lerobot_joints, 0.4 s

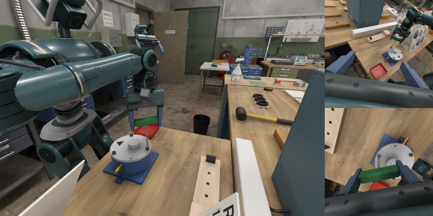R joints 91 51 -84 114 -86 97 124, 413 -202 188, 0 -1 -100, -87 -49 0, 79. L joints 41 67 5 134 -69 77 7, 348 193 394, 45 -74 -50, -83 -56 8, 110. Torso joints 439. Base. Camera 534 -627 443, -14 90 -40, 99 16 0
{"right_j1.pos": 91.5, "right_j2.pos": 51.1, "right_j3.pos": -83.8, "right_j4.pos": 113.9, "right_j5.pos": -86.5, "right_j6.pos": 96.5, "right_j7.pos": 123.6, "right_grip.pos": 72, "left_j1.pos": 41.0, "left_j2.pos": 67.0, "left_j3.pos": 5.2, "left_j4.pos": 133.7, "left_j5.pos": -68.9, "left_j6.pos": 76.5, "left_j7.pos": 7.5, "left_grip.pos": 100, "t1.pos": 438.9, "forward.pos": 0.0, "left.pos": 0.0, "turn_left.pos": 0.0}

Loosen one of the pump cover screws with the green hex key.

{"right_j1.pos": 90.4, "right_j2.pos": 50.9, "right_j3.pos": -82.9, "right_j4.pos": 113.9, "right_j5.pos": -87.1, "right_j6.pos": 96.7, "right_j7.pos": 74.5, "right_grip.pos": 63, "left_j1.pos": 40.6, "left_j2.pos": 67.0, "left_j3.pos": 5.4, "left_j4.pos": 133.8, "left_j5.pos": -69.0, "left_j6.pos": 76.5, "left_j7.pos": 7.4, "left_grip.pos": 100, "t1.pos": 439.9, "forward.pos": 0.0, "left.pos": 0.1, "turn_left.pos": 0.0}
